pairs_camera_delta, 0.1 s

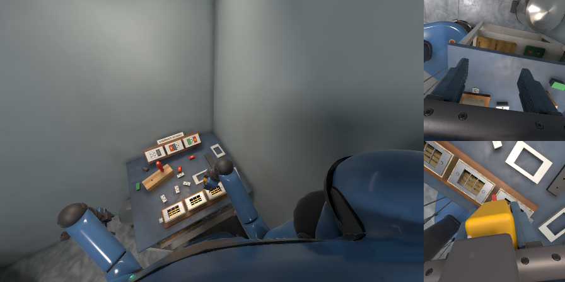R -19 221 745, -30 52 80, 32 -73 60, 46. L -471 393 656, 0 63 78, -44 -70 56, 72. Base. Camera 932, 0 -63 -78

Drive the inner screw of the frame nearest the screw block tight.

R: position x=-1 y=+6 z=+10 rotation rx=+0.3 ry=-0.4 rz=+0.4 grip=-10 | L: position x=+0 y=-1 z=+2 | base forward=+0 left=+0 turn_left=+0.0
